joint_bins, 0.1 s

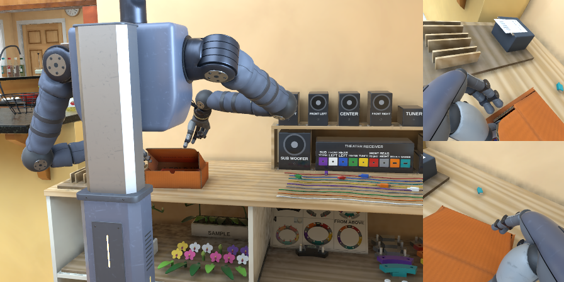R joints 60 29 -77 102 36 -60 79, 550 17 177, -4 38 -92, 99 10 0, 96, tips 16 -9 124, 23 101 126, 7 104 125, -10 40 66, -22 39 59. L joints 5 30 -42 116 -27 -78 148, 508 184 110, 75 -34 -57, -30 -94 17, 17, tips 15 -30 124, 24 -63 125, 6 -62 125, -10 -42 58, -22 -41 52. Torso joints 731. Base. Camera -1089 -504 479, 95 25 -17, 25 -97 -3

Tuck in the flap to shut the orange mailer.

127 128 128 127 127 129 128 255 128 127 128 128 128 128 128 128 128 128 128 128 128 128 128 128 139 126 134 133 128 126 39 128 128 128 128 130 128 128 129 128 128 127 130 127 128 127 129 128 128 128
